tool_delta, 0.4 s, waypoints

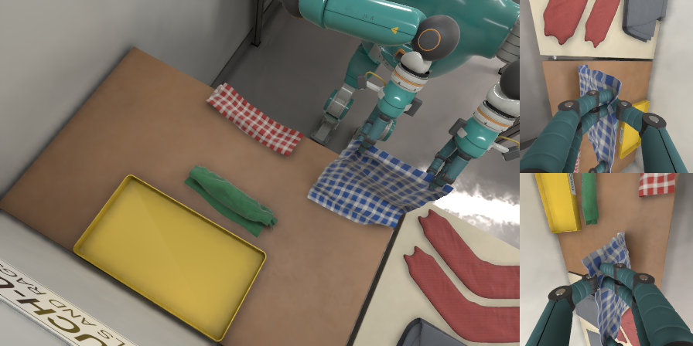R 267 629 281, -24 85 -46, 44 52 73, 0, tips 0 -9 145, 12 0 145, -12 1 146. L 406 623 202, -24 85 -47, -43 -53 -73, 0, tips 0 10 145, 12 1 145, -12 1 145. Base. Camera 1669, 6 95 32, 100 -7 0

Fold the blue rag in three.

R504504500500490506500t500524486i500484491m500481489 L495504487500510507501t500476486i500516491m500518489
